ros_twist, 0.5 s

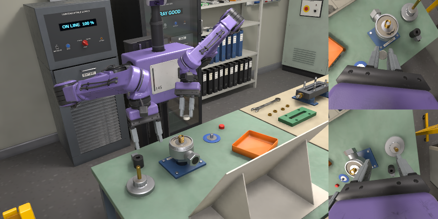R 530 -343 166, 17 1 -99, -17 -98 -4, 70. L 445 -125 162, 38 -38 -84, -71 -71 0, 25. Camera 1247 -691 666, -78 45 -44, 53 85 -7

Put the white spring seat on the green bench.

right_twist: {linear: {x: -0.015, y: 0.205, z: 0.005}, angular: {x: -0.08, y: -0.50, z: 0.37}}
right_gripper: {position: 0.070}
left_twist: {linear: {x: -0.055, y: 0.060, z: -0.190}, angular: {x: 0.01, y: 0.00, z: 0.01}}
left_gripper: {position: 0.000}
